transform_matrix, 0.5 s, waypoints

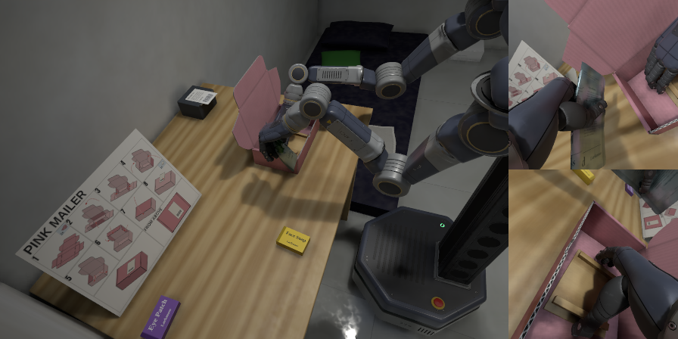R 567 -10 795, 1 1 -100, 11 99 1, 96, tips 15 -19 119, 21 113 120, 4 113 122, -12 114 118, -28 111 98. L 549 167 923, 2 14 -99, -100 2 -2, 0, tips 38 -57 117, 19 -50 125, 5 -39 121, -12 -47 121, -28 -49 110. Base. Camera 272 753 1613, 34 -56 -76, -91 -38 -14
right matrix: -0.993 0.114 0.011 0.567 0.114 0.993 0.010 -0.010 -0.010 0.012 -1.000 0.795; gripper: 0.096; thumb: 0.015 -0.019 0.119; index: 0.021 0.113 0.120; middle: 0.004 0.113 0.122; ring: -0.012 0.114 0.118; little: -0.028 0.111 0.098
left matrix: -0.017 -1.000 0.022 0.549 -0.990 0.020 0.137 0.167 -0.137 -0.020 -0.990 0.923; gripper: 0.000; thumb: 0.038 -0.057 0.117; index: 0.019 -0.050 0.125; middle: 0.005 -0.039 0.121; ring: -0.012 -0.047 0.121; little: -0.028 -0.049 0.110
base: 0.000 0.000 0.000

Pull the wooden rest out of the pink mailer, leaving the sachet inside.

right thumb: 0.015 -0.020 0.119; index: 0.021 0.098 0.126; middle: 0.004 0.111 0.123; ring: -0.012 0.099 0.122; little: -0.027 0.098 0.106
left matrix: -0.020 -1.000 0.024 0.549 -0.990 0.023 0.136 0.167 -0.137 -0.021 -0.990 0.923; thumb: 0.019 -0.069 0.112; index: 0.020 -0.035 0.118
